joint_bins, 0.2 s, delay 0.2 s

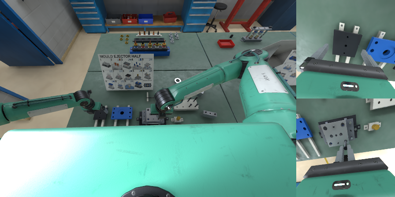R joints 79 28 -110 134 -115 79 -69, 317 -75 176, 0 0 -100, -1 -100 0, 12. L joints 57 70 -98 118 60 -62 56, 395 358 60, 0 -1 -100, 0 -100 1, 110. Torso joints 828. Base. Head -2 61. Camera 120 -1 751, 48 -1 -88, -3 -100 0

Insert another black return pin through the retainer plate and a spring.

126 128 127 127 125 127 128 0 128 128 128 128 128 128 128 255 128 128 128 128 128 128
